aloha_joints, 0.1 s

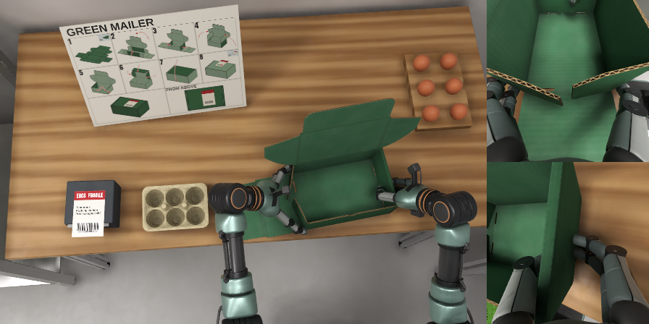R joints 19 -6 106 16 -96 85, 579 -128 36, 44 36 -83, 25 -93 -27, 5, tips 0 -8 142, 12 14 144, -12 14 144. L joints 29 5 81 54 -100 15, 571 96 29, 7 -75 -66, -100 -5 -4, 126, tips 0 83 141, 12 -88 137, -12 -82 142. Torso joints 620. Base. Camera 296 260 1322, 29 -3 -96, -9 -100 0
[0.498, 0.084, 1.422, 0.943, -1.744, 0.261, 1.00, 0.000, 0.083, 0.141, 0.012, -0.088, 0.137, -0.012, -0.082, 0.142, 0.323, -0.099, 1.844, 0.271, -1.683, 1.489, 0.04, 0.000, -0.008, 0.142, 0.012, 0.014, 0.144, -0.012, 0.014, 0.144, 0.620, 0.000, 0.000, 0.000]

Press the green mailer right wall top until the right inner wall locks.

[0.494, 0.077, 1.426, 0.937, -1.729, 0.266, 1.00, 0.000, 0.065, 0.147, 0.012, -0.088, 0.138, -0.012, -0.062, 0.149, 0.316, -0.105, 1.810, 0.279, -1.670, 1.486, 0.00, 0.000, 0.000, 0.138, 0.012, 0.003, 0.141, -0.012, 0.004, 0.141, 0.619, 0.000, 0.000, 0.000]
